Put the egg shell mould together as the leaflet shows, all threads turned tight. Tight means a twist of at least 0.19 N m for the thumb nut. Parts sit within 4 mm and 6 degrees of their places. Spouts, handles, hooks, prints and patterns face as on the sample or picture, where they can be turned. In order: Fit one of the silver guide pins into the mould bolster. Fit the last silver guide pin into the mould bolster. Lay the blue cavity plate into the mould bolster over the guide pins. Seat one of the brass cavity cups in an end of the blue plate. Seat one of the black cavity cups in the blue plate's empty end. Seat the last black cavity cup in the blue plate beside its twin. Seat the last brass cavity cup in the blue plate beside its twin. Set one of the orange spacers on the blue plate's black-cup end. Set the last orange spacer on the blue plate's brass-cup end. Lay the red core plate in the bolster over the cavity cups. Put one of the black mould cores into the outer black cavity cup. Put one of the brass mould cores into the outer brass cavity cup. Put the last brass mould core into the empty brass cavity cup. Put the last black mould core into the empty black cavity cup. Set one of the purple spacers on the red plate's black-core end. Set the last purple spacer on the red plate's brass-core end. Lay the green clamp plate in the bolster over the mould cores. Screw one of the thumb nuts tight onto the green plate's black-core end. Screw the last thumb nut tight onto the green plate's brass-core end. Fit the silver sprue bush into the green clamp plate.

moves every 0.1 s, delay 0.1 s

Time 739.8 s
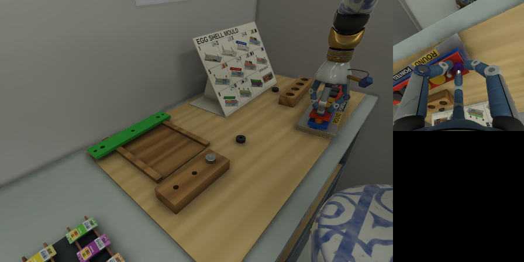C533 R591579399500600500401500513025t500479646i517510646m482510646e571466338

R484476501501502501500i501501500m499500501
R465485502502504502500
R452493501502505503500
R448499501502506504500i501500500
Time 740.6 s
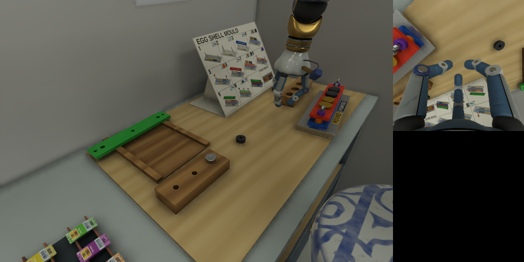C533 R554573401492599506404491527027t500478646i519511646m481511647e559464331

R447503502503505504500e478506496
R447504501502505504500e480507497
R447504501502506505500e481508498
R447503502502506505500e480509498
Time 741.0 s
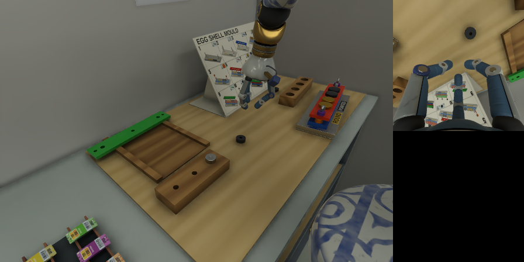C533 R533574402488599510407485533027t500478646i519511646m481511647e552466330

R447503502502505504500
R447504501502505504500
R447504501502506505500
R447503501502506505500
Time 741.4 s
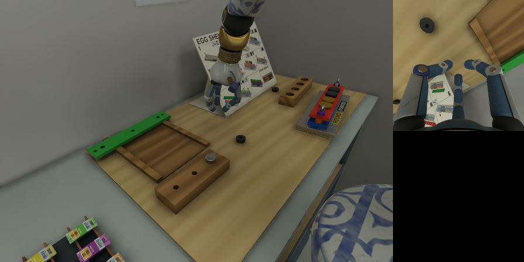C533 R508576403483598514411479541027t500478646i519511646m481511647e542471329

R448503502502505505500
R447503502502505505500
R447503502502505505500
R447504501502506505500
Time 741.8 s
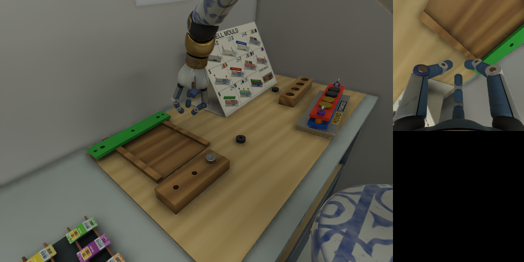C533 R485577404478596518417472548027t500478646i519511646m481511647e532479329

R447504501502506505500
R447503502502505505500
R447503503502505506500
R448504503501505506500
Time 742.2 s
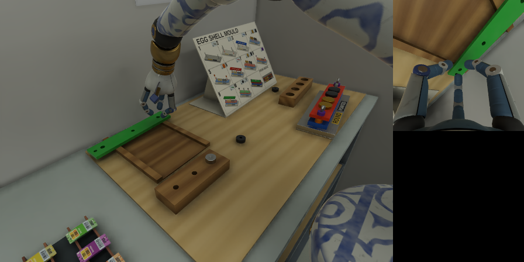C533 R460579405473594522423466554027t500478646i519511646m481511647e522491329

R452503503501505505500
R459503503501504504500
R469502502501503504500
R480501502501502503500
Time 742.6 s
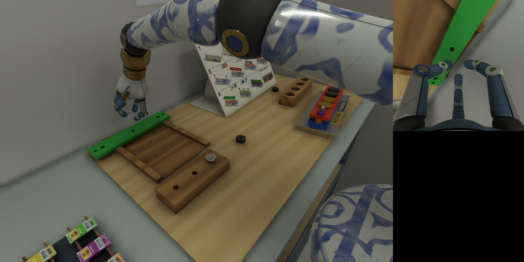C533 R440580406470592525429461559027t500478646i519511646m481511647e516509332

R490500501501501502500
R496500501
hold
hold
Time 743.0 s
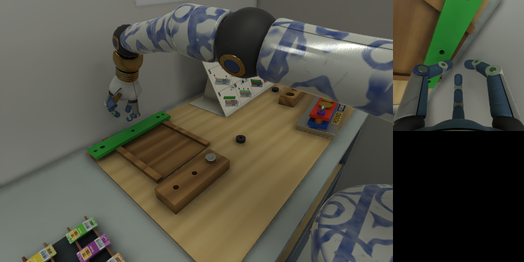C533 R436580407468591526431459560027t500478646i519511646m481511647e515517334

hold
hold
R500505500t500495500i504502500m496503500
R500510500
R500516500
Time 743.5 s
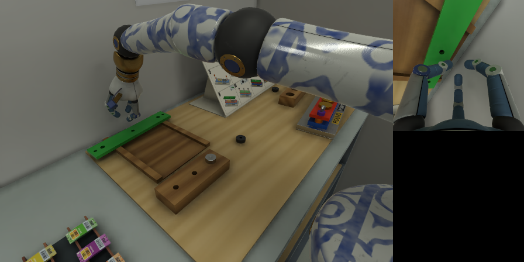C533 R436581407468591526431459560029t500477646i520511646m480511647e515517334

R500520501
R500517501
R501511500
R503505498499500499500
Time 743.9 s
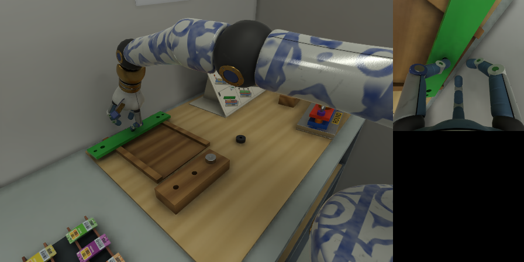C533 R436589407468591526431459560036t500474646i523513646m477513647e515521335

R504503496498500498500
R507502494497500496500t500498501
R510501492496500495500t500496502
R510501491496500495500t500494502
